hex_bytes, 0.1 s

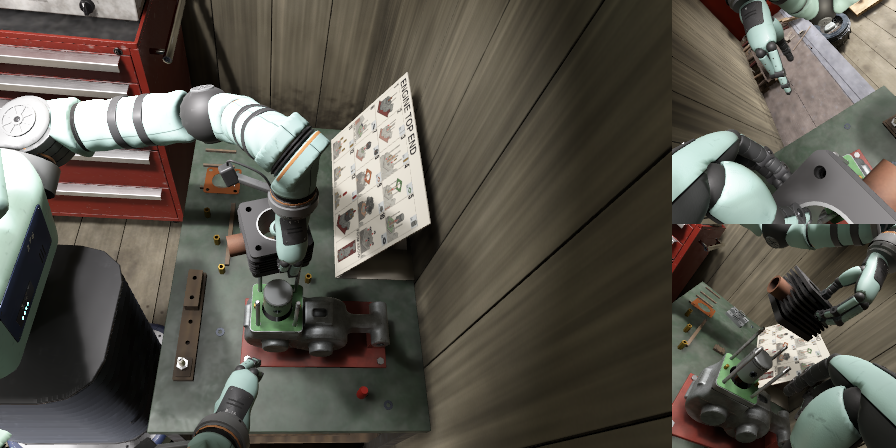R -38 717 146, 7 98 20, 35 -21 91, 49, tips 12 -3 105, 13 82 105, 6 37 62. L 1 643 340, -11 93 36, -28 -37 88, 18, tips 13 -25 104, 17 -56 105, 7 -57 105. Base. Camera 1797, 11 85 52, 99 -13 0

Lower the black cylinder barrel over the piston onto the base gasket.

7FE7FC80080080080063B80080080080080080080080080081373F8127FD79C8DAF4F800800800800800800800800800800800800
